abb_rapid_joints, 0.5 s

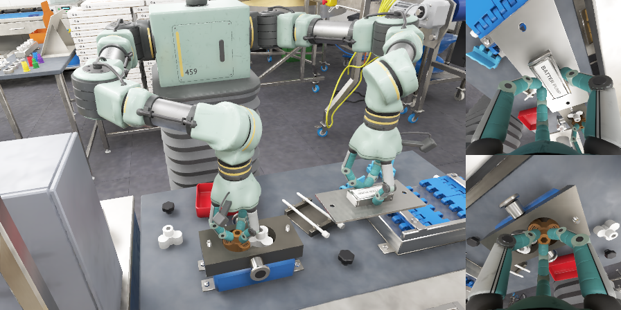R joints 89 9 -96 68 -120 100 -3, 582 -22 107, 0 0 -100, -86 -51 0, 14, tips 0 -14 146, 14 8 146, -13 8 146. L joints 95 39 -97 82 -119 105 10, 573 261 157, 0 0 -100, 100 1 0, 24, tips 0 39 146, 6 -8 142, -8 -8 142. Torso joints 404. Base. Camera 1060 -120 590, -84 17 -52, 22 97 -4
T_ROB_R: MoveAbsJ [88.8,9.0,-96.2,67.7,-119.9,100.2,-2.6], vmax, fine, tool0;
T_ROB_R: g_MoveTo 14.2;
T_ROB_R: Set_thumb [0.0,-13.7,146.3];
T_ROB_R: Set_index [13.8,7.8,146.0];
T_ROB_R: Set_middle [-13.5,7.9,146.3];
T_ROB_L: MoveAbsJ [94.9,39.3,-96.8,82.3,-119.1,104.8,10.1], vmax, fine, tool0;
T_ROB_L: g_MoveTo 24.0;
T_ROB_L: Set_thumb [0.0,38.9,146.1];
T_ROB_L: Set_index [6.4,-7.8,142.0];
T_ROB_L: Set_middle [-7.8,-7.8,142.0];
Set_torso [404.4];
Set_base [0.0,0.0,0.0];

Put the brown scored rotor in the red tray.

T_ROB_R: MoveAbsJ [93.9,14.9,-93.4,85.3,-121.7,101.4,8.6], vmax, fine, tool0;
T_ROB_R: g_MoveTo 0.3;
T_ROB_R: Set_thumb [0.0,-0.2,138.8];
T_ROB_R: Set_index [-2.1,-1.7,136.1];
T_ROB_R: Set_middle [3.6,-2.5,135.8];
T_ROB_L: MoveAbsJ [95.2,39.5,-96.7,82.8,-119.2,104.9,10.4], vmax, fine, tool0;
T_ROB_L: g_MoveTo 8.7;
T_ROB_L: Set_thumb [0.0,6.4,132.2];
T_ROB_L: Set_index [6.5,11.9,135.9];
T_ROB_L: Set_middle [-6.6,11.7,135.0];
